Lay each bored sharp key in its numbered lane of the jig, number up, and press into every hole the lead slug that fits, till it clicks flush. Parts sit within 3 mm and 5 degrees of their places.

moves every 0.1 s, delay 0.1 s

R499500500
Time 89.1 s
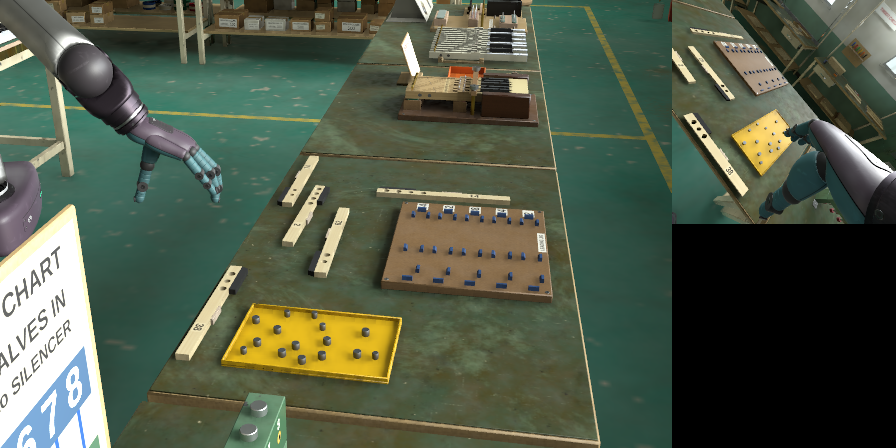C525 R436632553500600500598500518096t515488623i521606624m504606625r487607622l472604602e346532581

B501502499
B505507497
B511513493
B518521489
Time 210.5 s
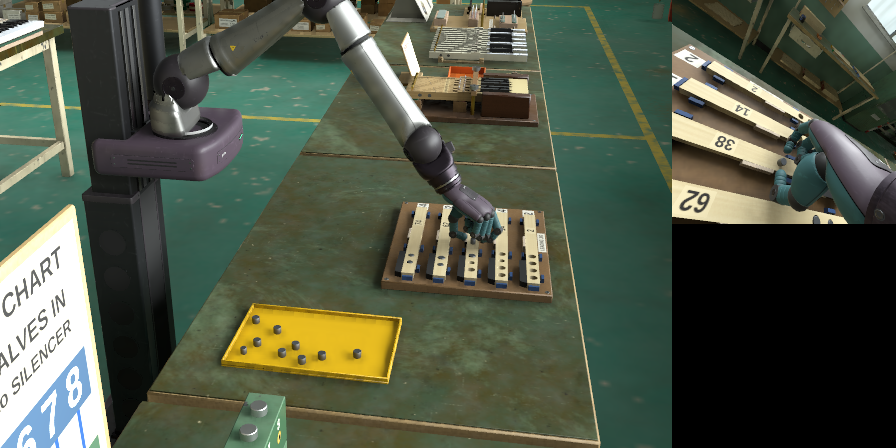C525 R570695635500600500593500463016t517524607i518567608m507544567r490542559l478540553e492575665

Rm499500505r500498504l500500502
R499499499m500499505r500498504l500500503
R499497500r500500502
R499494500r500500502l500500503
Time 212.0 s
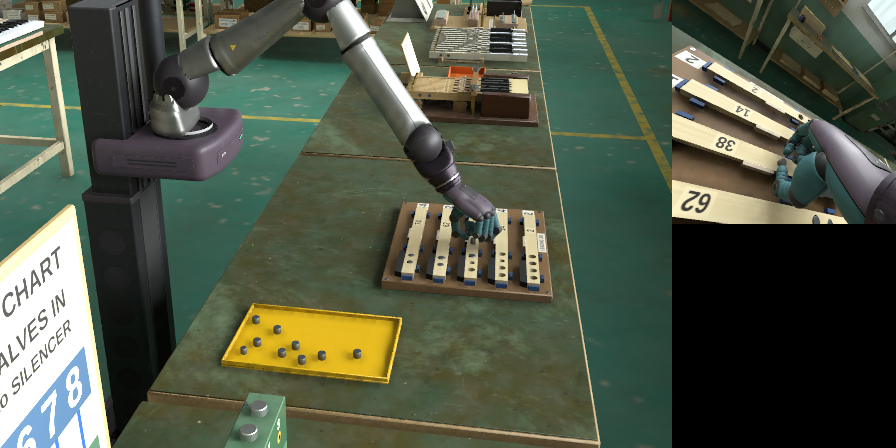C525 R570695635500600500593500463007t517531607i518562608m506543574r490540566l479539560e492575666

Rt501502500i501495500
R499500500t500503500i500495500
Rt500504500i500495500
Rt500499499i500499499
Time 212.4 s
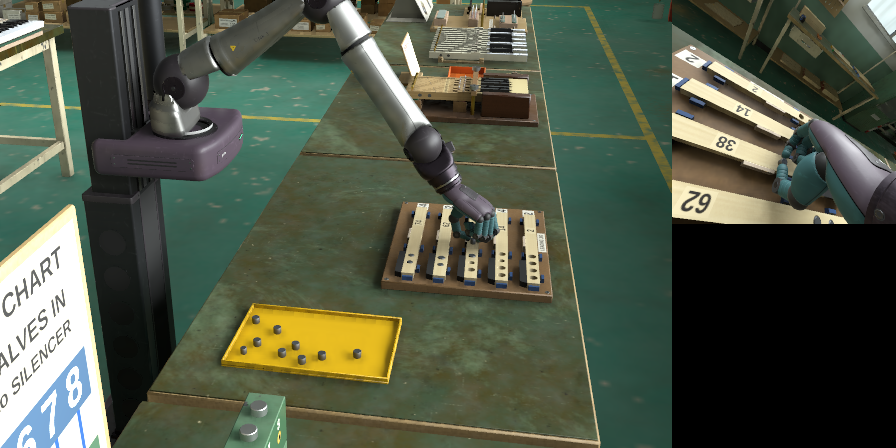C525 R571695635500600500593500463002t518533607i519557608m506543574r490540566l479539560e492575666

Rt501502498i501497498m500500499r500501499l500500499
Rt501504497i501495496m500500497r500500497l500500497
Rt501506497l501500497
Ri501495497m500500497r500500497
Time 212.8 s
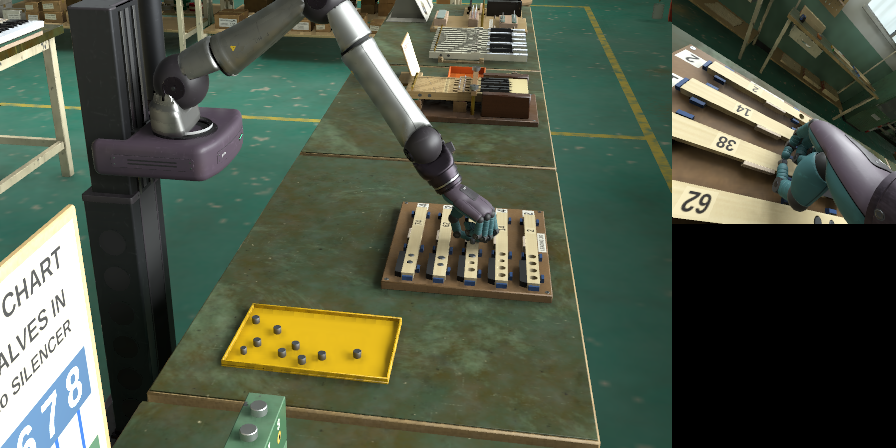C525 R571695635500600500593500463000t518534606i519555608m507543572r490540564l479539558e492575666

R498498499t500506498i501493497m500500497r500500497l501501497
R497493495m500500497r500500497
R496489487m500500497r500500497l500500498
R493488472m500500497r500500497l500500498
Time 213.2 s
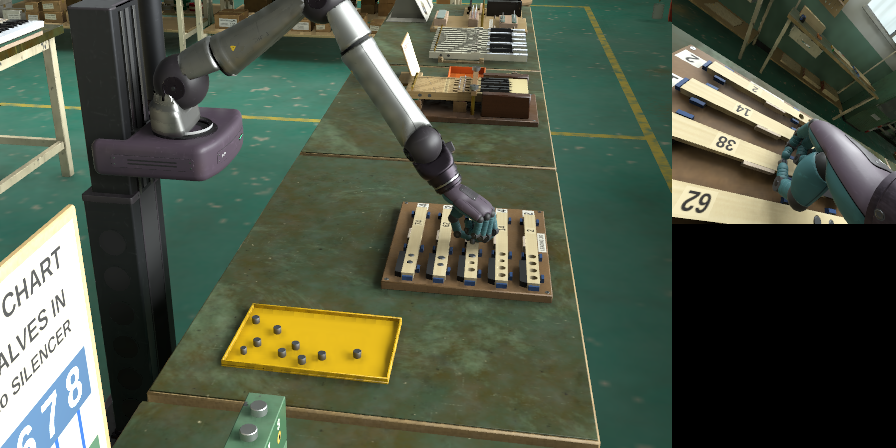C525 R570695635500600500593500463000t518534606i519555608m507544569r490540561l479540555e492575666

R489492457e493497472
R486497448500500500500m500500497r500501498l500501498
R486500447
R489504458
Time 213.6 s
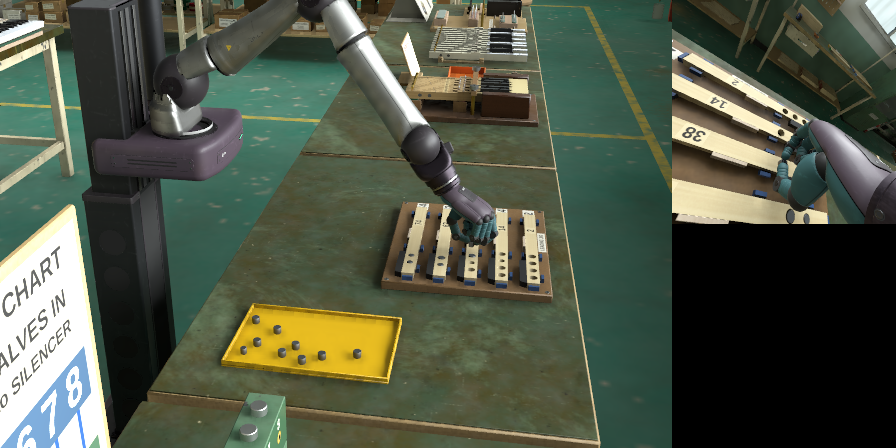C525 R568692623500600500593500463000t518534606i519555608m507544566r490540558l479540553e490573658

R493506472m500501498r500501499l500501499
R496506487
hold
Rr499501499
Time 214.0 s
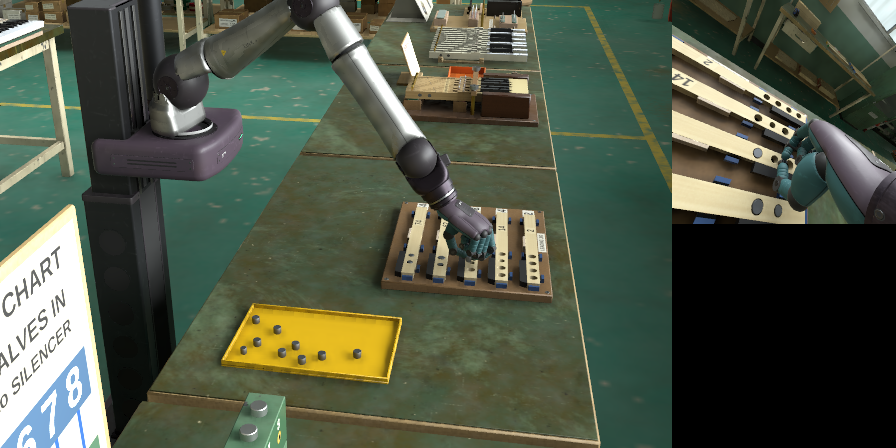C525 R565694612500600500593500463001t518534606i519555608m507545563r490541557l478542551e488575648

hold
hold
R501500504
R503500507
R504500509
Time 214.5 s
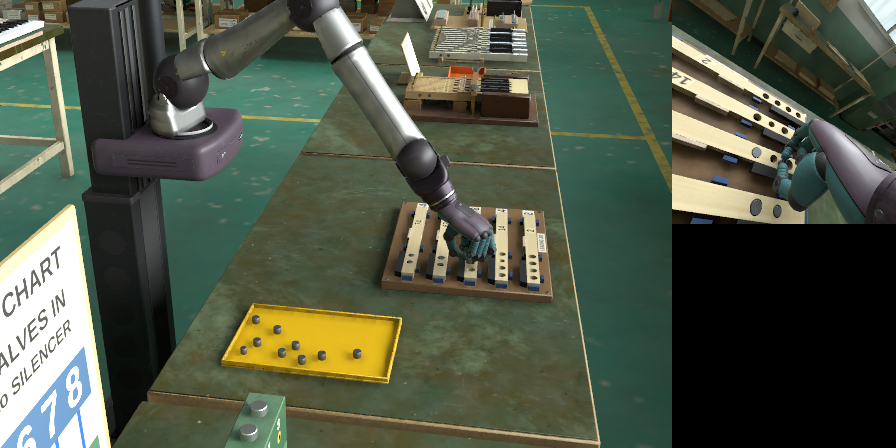C525 R565694612500600500593500463001t518534606i519555608m507545563r490542556l478542551e488575648

R503500507
R501500504
R500501502
R499503500
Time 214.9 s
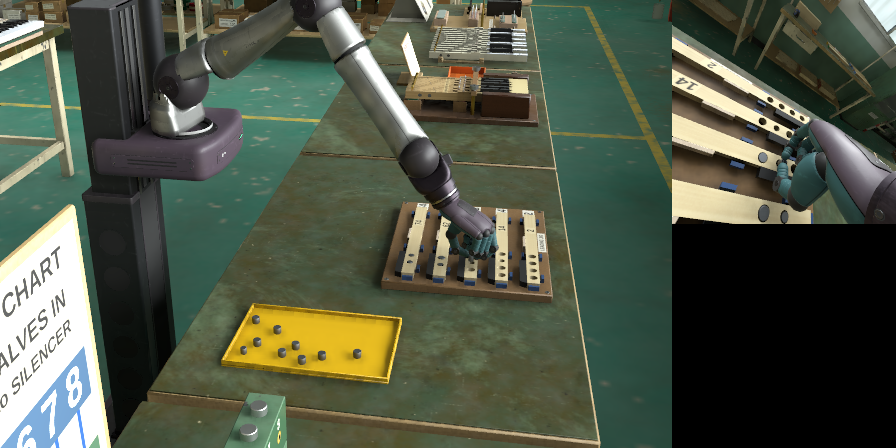C525 R567694614500600500593500463001t518534606i519555608m507545563r490542556l478542551e489576650

R499505500
R499505500
R499504500
hold
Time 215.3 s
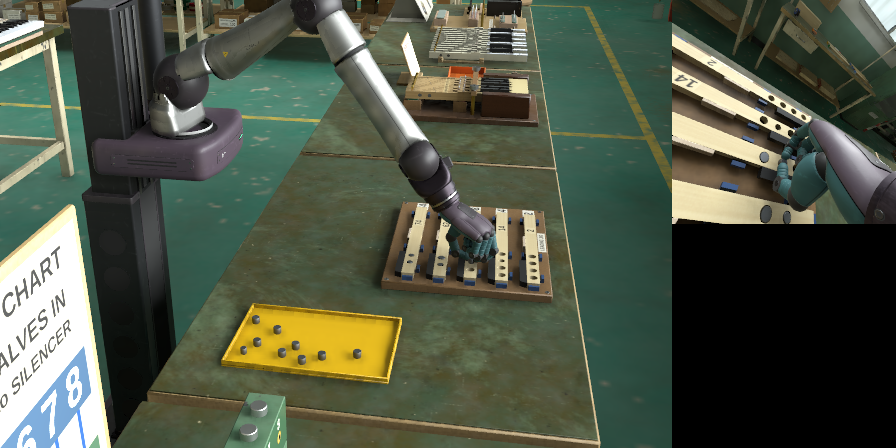C525 R567696614500600500593500463001t518534606i519555608m507545563r490542556l478542551e489577649

hold
R499500501
hold
hold
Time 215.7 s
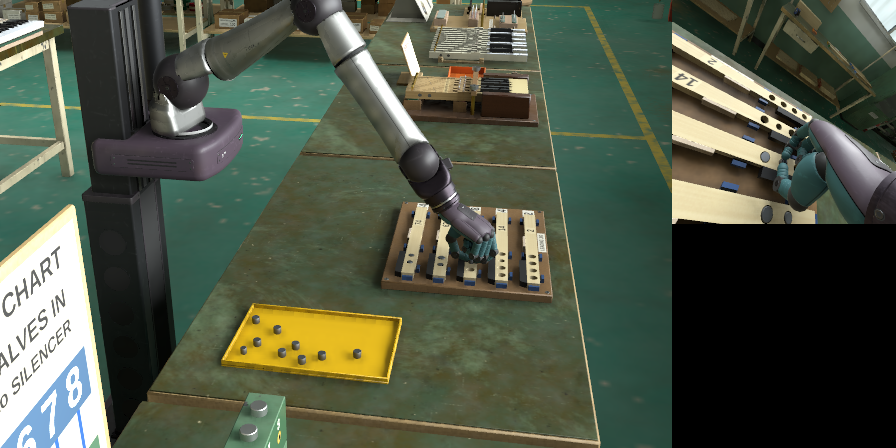C525 R567696614500600500593500463001t517534606i519555608m507545563r490542556l478542551e489577649

Rt500503499i501496498
Rt501500500i500499500
Rt500498500i500502500
Rt500495500i499505500
Rt499489499i498513499m500499503r500499502l500499501
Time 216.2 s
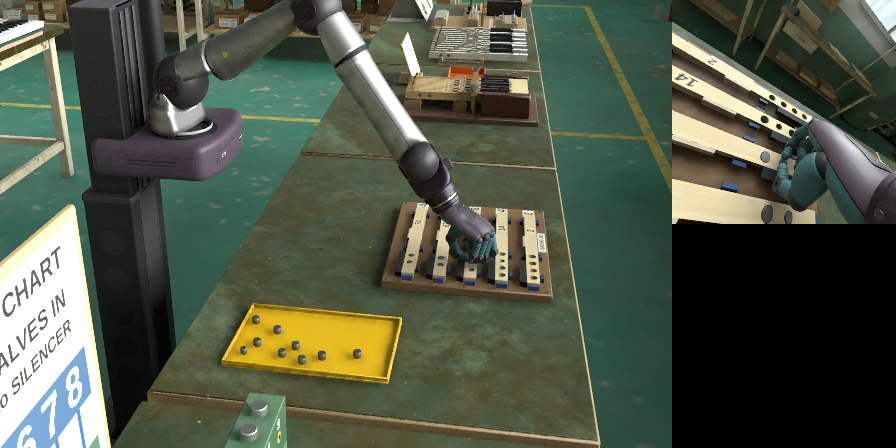C525 R567696614500600500593500463002t518533607i519556609m507545563r490542556l478542551e489577649

Rt499491500i498515499m500500506l500498504
Rt500496500i499513499m500500506r500499506l500499503
R499499499t500501500i500503500m500500506r500499504l501499505
Ri500498500m500499505l501499504
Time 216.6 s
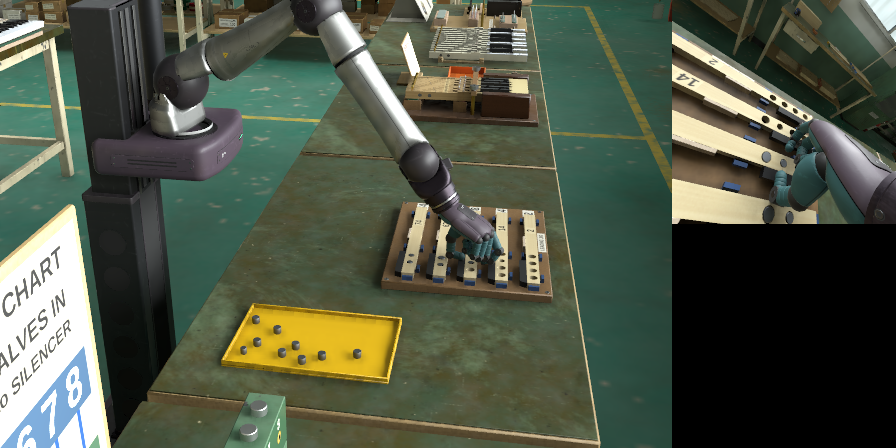C525 R567696615500600500593500463019t517524606i517571607m507544568r490541559l478540554e489577649

R499498499m500499504r500500502l501499504
R498493499i500498500r500500502l500500502
R496485497r500500502
R489480488500499500500r500500502
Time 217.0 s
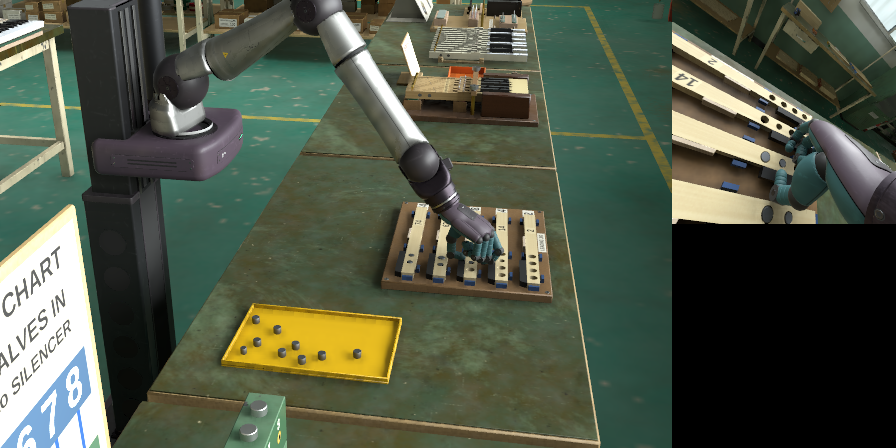C525 R567696614500600500593500463016t517525606i517569607m507543573r490540563l478539559e489577649

R476482473500497500500r500500502l501500501
R465488457500497500500
R457494448500496500500m500501501e464492445
R455497445500496500500e463496446
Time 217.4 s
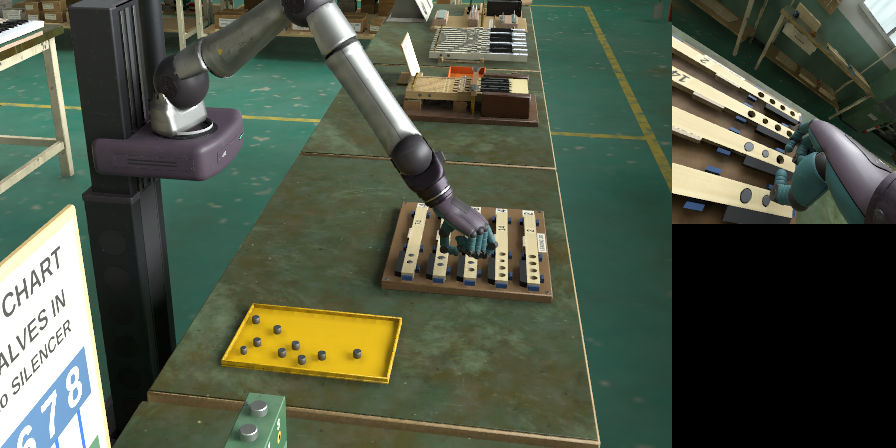C525 R561690607500600500594500465015t517526606i517569607m507543574r490540566l479539560e484572643

R453499445500496500500e463500451
R453500444500496499500e465502457
R453500444500496499500e468504463
R453500444500495500500e471506468
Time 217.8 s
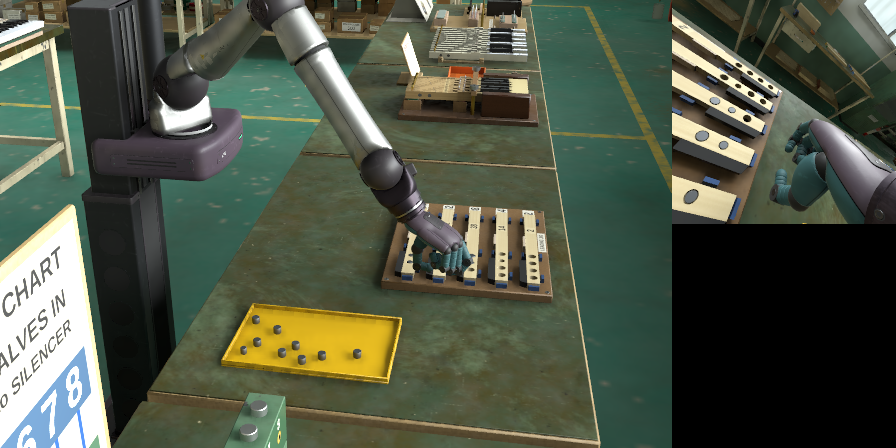C525 R546690588500600500595500470016t517525606i517569607m507544575r490540566l479539560e471571626

R454499445500495500500e473507472
R453500445500496500500
R454499445500496500500
R453499445500496500500
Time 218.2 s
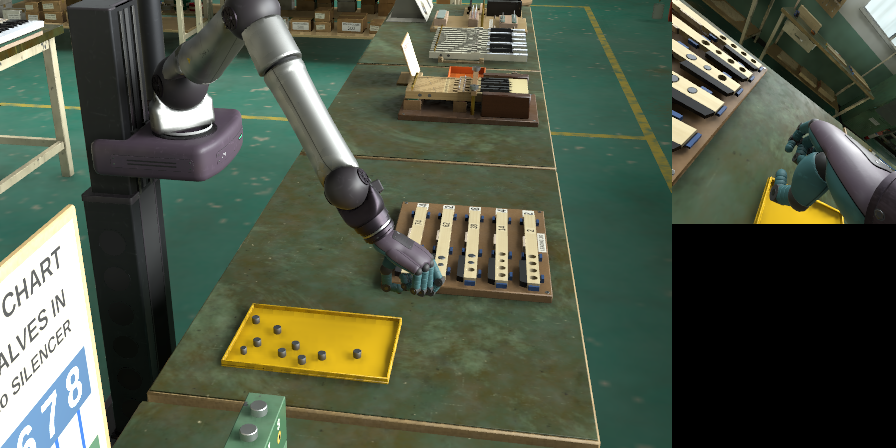C525 R531690569500600500597500475016t517525606i517569607m507544575r490540566l479539560e461573615

R453499445500496500500
R456505448500496500500
R461515454500497500500
R472523467500498500500
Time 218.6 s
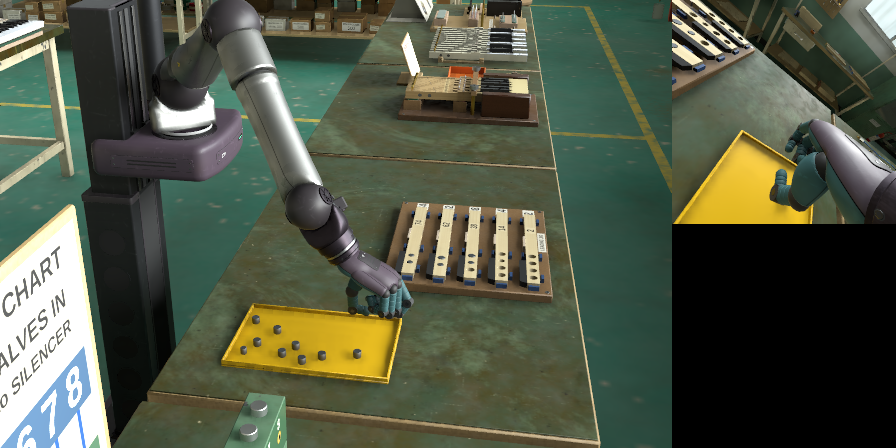C525 R516690550500600500598500480016t517525606i517569607m507544575r490540566l479539560e454578607

R484525482
R493520494
R498511500
hold
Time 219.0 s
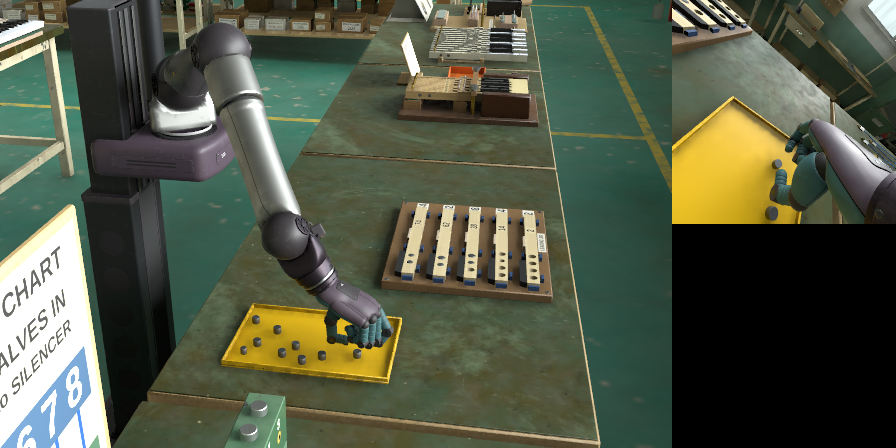C525 R509698541500600500598500481016t517525606i517569607m507544575r490540566l479539560e450587601

R500500501
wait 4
R500498502
hold
hold
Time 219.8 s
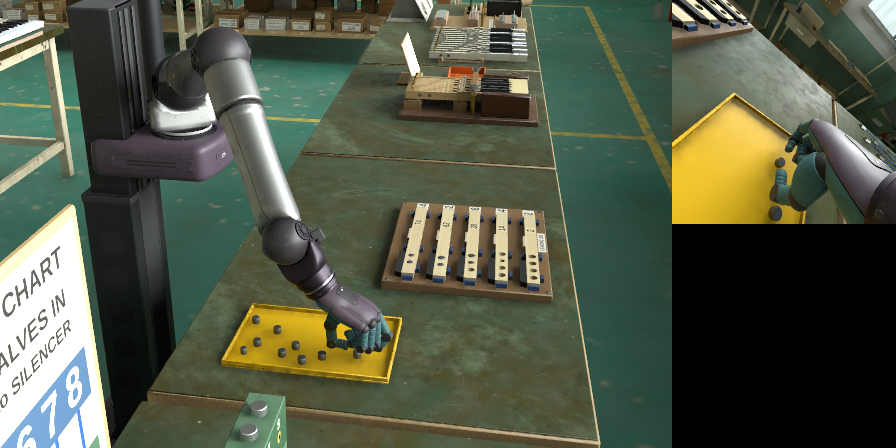C525 R509699541500600500598500481016t517525606i517569607m507544575r490540566l479539560e450588600

hold
hold
R499504501t501505500i501495500
R499507501e504507498
R499508501i500495500
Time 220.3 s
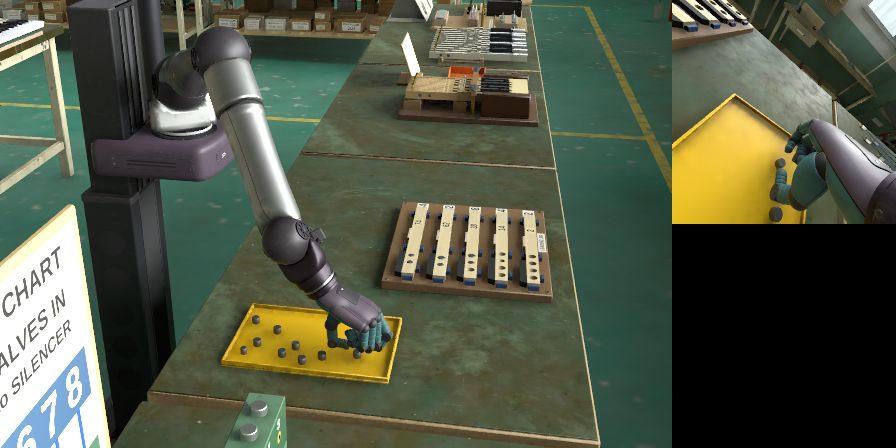C525 R509700542500600500598500481012t517528606i518566607m507544575r490540566l479539560e450588600

Rt500502500i500495500
hold
Rt500501500i501495500
Rt500503500i501495500
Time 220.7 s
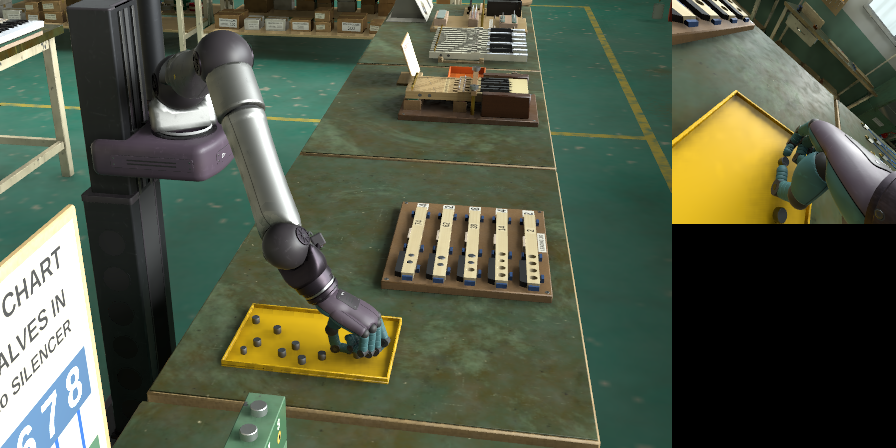C525 R509702542500600500598500481006t518531606i518561608m507544575r490540566l479539560e451589600

Rt500503500i501495500
Rt500501500i499500500
Rt500501499i500498499m500500499l500500499
Rt501504497i501496497m500500497r500500497l500500497
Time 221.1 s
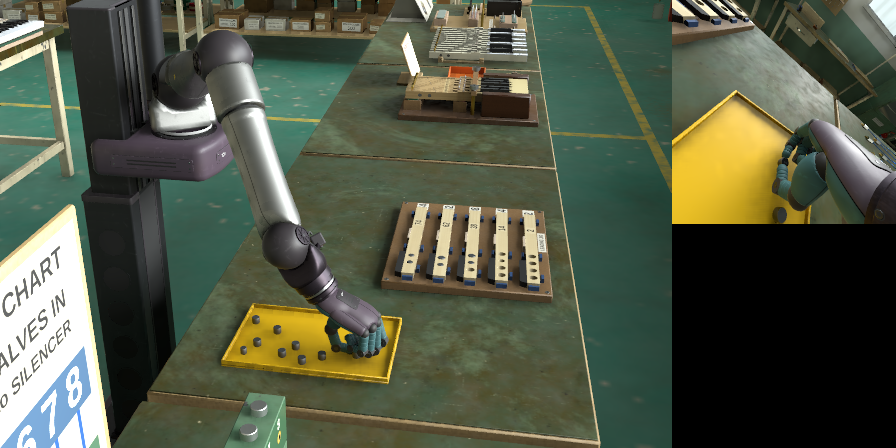C525 R509702542500600500598500481004t518532607i518558608m507544575r490540566l479539560e451589600

Ri501495497
Rt500505498i501494497m500500497r500500497l501500497
R500497501t500504499m500500497r500500497l501501497
R500490501t499502499i500496498m500500497
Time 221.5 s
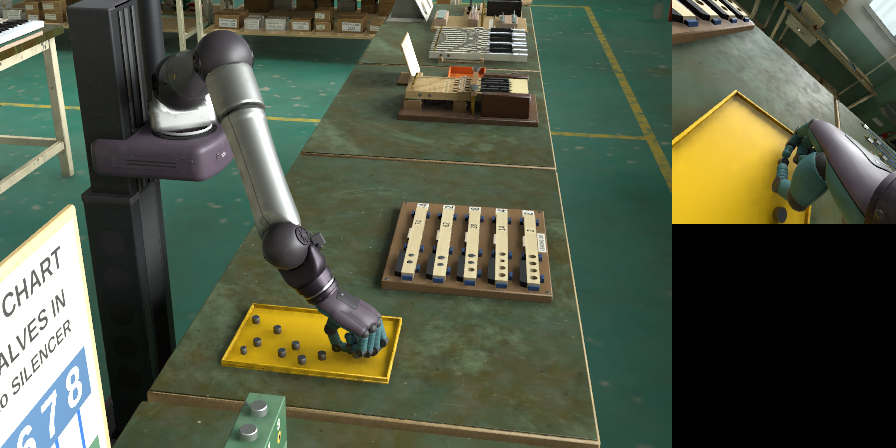C525 R509702542500600500598500481003t518533606i518558608m507544571r490540563l479539556e451589600

R501481502m500500497r500501497l500500498
R506470509i501496498m500500497l500501498
R514465518r500501499
R526472531
